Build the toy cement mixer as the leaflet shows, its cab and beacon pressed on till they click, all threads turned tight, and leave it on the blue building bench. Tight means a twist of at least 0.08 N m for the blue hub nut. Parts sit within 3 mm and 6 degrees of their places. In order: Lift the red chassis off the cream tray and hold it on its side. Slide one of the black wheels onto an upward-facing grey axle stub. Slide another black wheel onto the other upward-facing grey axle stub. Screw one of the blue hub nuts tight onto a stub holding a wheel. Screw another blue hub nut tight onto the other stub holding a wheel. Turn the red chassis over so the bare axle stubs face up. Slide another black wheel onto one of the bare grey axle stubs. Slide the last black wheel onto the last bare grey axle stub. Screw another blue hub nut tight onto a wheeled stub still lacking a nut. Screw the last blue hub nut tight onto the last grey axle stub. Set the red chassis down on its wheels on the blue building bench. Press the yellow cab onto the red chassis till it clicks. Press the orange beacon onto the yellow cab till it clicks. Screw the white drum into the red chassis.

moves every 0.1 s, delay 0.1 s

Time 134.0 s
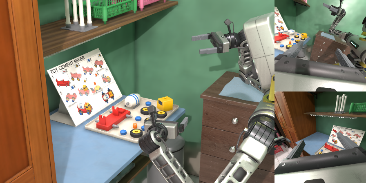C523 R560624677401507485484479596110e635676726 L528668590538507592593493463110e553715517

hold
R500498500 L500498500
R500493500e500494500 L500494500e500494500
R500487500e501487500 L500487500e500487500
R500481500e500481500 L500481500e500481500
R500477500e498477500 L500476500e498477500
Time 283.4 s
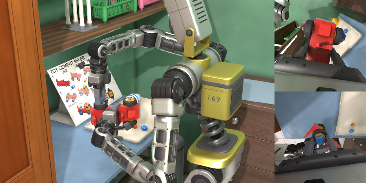C523 R459669630500600501522499598040e508615682 L477683636527500596500600500070e516700538

R500500501500446499500
R500500500500446500500
R500500500499446500500
R500500500499446500500
R500500500500447500500
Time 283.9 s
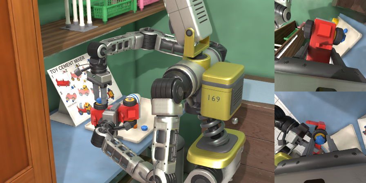C523 R459669630501600500430500572040e508618682 L477683636527500596500600500070e516700538

R501500500500447500500
R501500500500446500500
R500500500499446500500
R500500500499446499500
R500500500500447499500
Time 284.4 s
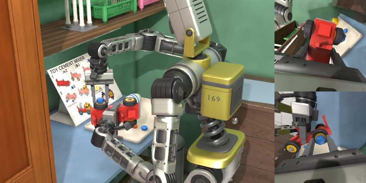C523 R459669630501600500402501482040e508620683 L477683636527500596500600500070e516700538

R500500500500447500500
R500499499499446500500
R500499500499446500500
R500500500500446500500
R500501500500449500500
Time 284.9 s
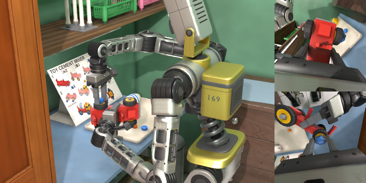C523 R459669630501600500470500404040e507622683 L477683636527500596500600500070e516700538

R500500500500457500500
R500500500500468500500
R500500500500483500500
hold
hold
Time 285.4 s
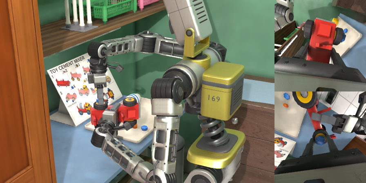C523 R459669630500600500518500402040e507622683 L477683636527500596500600500070e516700538

R501500500500500500487
hold
R500500500500500500496
hold
R500500500500505500500
R500500500500517500500
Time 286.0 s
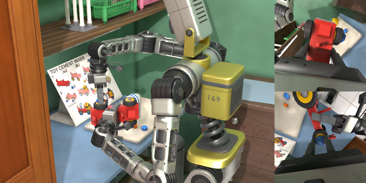C523 R459669630500600500518500402030e507622683 L477683636527500596500600500070e516700538

R500500500500531500500
R500500500500544500500
R500500500501553500500
R500500500501556500500
R500500500501557500500
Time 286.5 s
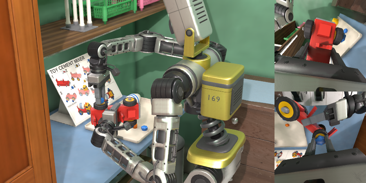C523 R459669630501600500457501410030e507621683 L477683636527500596500600500070e516700538

R500500500501557500500
R500500500501557501500
R501500500501557501500
R501500501500557500500
R500500501500557500500
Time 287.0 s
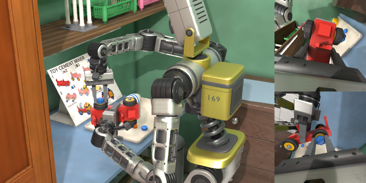C523 R459669630500600501400500492030e507620682 L477683636527500596500600500070e516700538

R500500500501557500500
R500500500501557500500
R500500500501557500500
R500500500501557501500
R500500500501557501500
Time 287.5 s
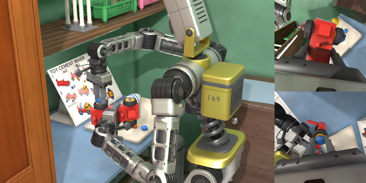C523 R459669630501600500443501582030e508618682 L477683636527500596499600500070e516700538

R501500500501556501500
R501500501501556500500
R501500501501557500500
R500500500501557500500
R500500500501557500500
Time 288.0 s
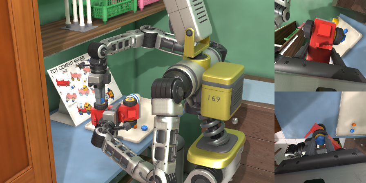C523 R459669630500600500542500591030e508615683 L477683636527500596500600500070e516700538

R501500500501557499500
R501500500501557499500
R501500500501554499500
R500500500501546500500
R500500500500535500500
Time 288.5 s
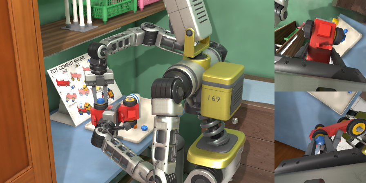C523 R459669630501600500599499511030e509612682 L477683636527500596500600500070e516700538

R500500500500519500505
R500500500500507500500
hold
hold
hold
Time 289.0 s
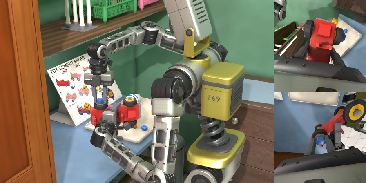C523 R459669630501600500598500480031e509611681 L477683635527500596500600500070e516700538

hold
R501500500500501500513
hold
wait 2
R500500500500496500500
R500500500500484500500
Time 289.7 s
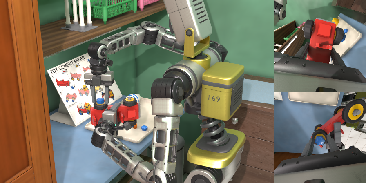C523 R459669630501600500598499479044e509611681 L477683636526500596500600500070e516700538

R500500500500471500500
R500500500500458500500
R500500500500450500500
R500500500500447499500
R500500500500446499500
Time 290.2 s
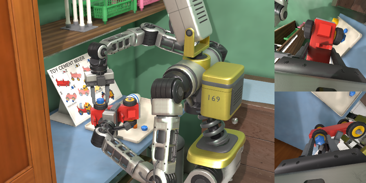C523 R459669630500600501593499537044e509613682 L477683636527500596500600500070e516700538

R500500500499446500500
R500500500499446500500
R500499500499446500500
R500500500500446500500
R500500500500447500500
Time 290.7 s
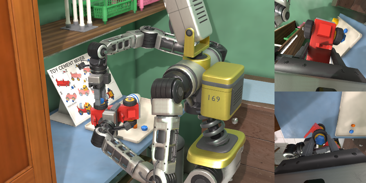C523 R459669630501600500520500598044e508616682 L477683636527500596500600500070e516700538

R500500500500449500500
R500500500500457500500
R501497500500468500500
R502489501499482500500
R505481506500492500500
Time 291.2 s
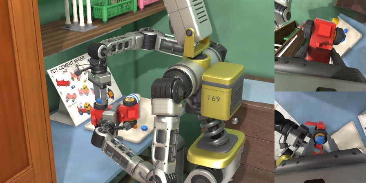C523 R459669630500600501441500581044e508618683 L477683636527500596500600500070e516700538

R515478518500492500500
R526480528500488500500
R533486536500485499500
R535493537500484499503
R534505537500483500500
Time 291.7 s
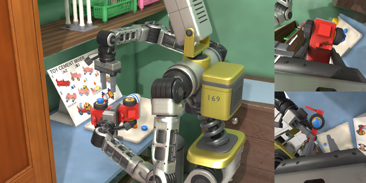C523 R469659640500600500425500567044e514613696 L477683636527500596500600500070e516700538

R532518535500482500500
R530528533500482499500
R528535530500483499500
R526538528500483499500
R525539527500483499500
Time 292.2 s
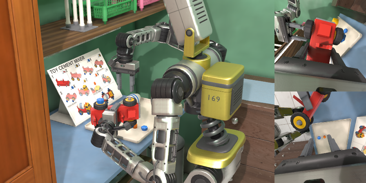C523 R486669658500600500408500539047e528621716 L477683635527500596500600500070e516700538

R525540526500484500500
R525540526500484500500e531519522
R524541525500484499500e531516519
R521542523500484500500
R517546518500483500500
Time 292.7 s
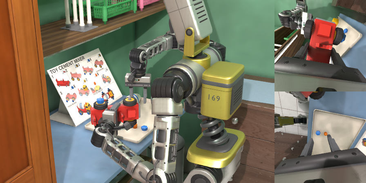C523 R499691672500600500400500510047e544632728 L477683636527500596500600500070e516700538

R512546513500483500500
R507545507500485500500
R502538502500488500500
R500528500500492500500
R499517500500495500500
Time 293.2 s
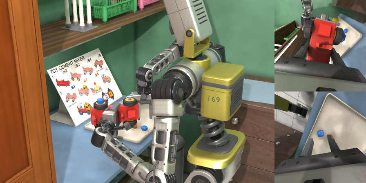C523 R505714678500600500402500482047e551643731 L477683636527500596500600500070e516701538

R500508500
hold
hold
R500504500
R500510500
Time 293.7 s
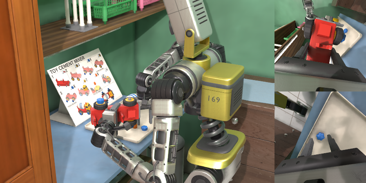C523 R504719678500600500403500477047e551645730 L477683636527500596500600500070e516701538

R500514500
R500515501
R500512501
R500508501
hold
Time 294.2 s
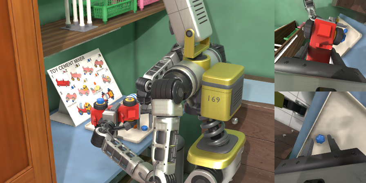C523 R504725679500600500403500477047e551649729 L477683636527500596500600500070e516701538

hold
R500500500501500501460
R500500500501500501460
R500500500500500500468
hold
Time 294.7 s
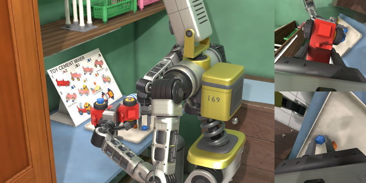C523 R504726679500600501403500477029e551649729 L477683636527500596500600500070e516701538

R500499500
R500493500
R500485499
R500473498500499500500
R499464496500497500500
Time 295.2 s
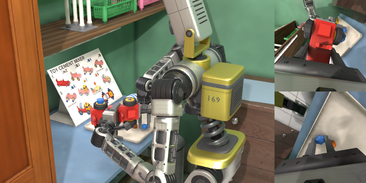C523 R504723678500600500403500477029e551648730 L477683636527500596500600500070e516701538

R497455493500495500500e494475501
R497450490500493499500
R495447487500491499500
R494449484500491500500
R493451479500490500500
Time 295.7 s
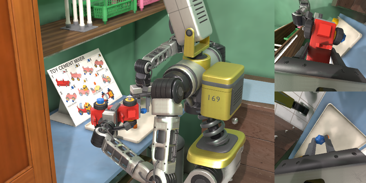C523 R503699674500600500405500467029e548636730 L477683636527500596500600500070e516700538

R492453475500490500500
R489455472500491500500
R488457469500491500500
R488458467500491500500e473473476
R488459466500491500500
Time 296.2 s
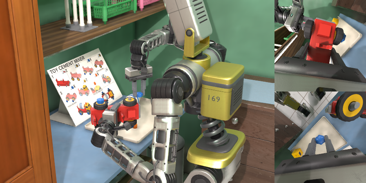C523 R498674661500600500413500451029e535623722 L477683636527500596500600500070e516700538

R487460465500491500500
R487466464499490500500
R488486466499490500500
R489507471500492500500
R493517482500494500500
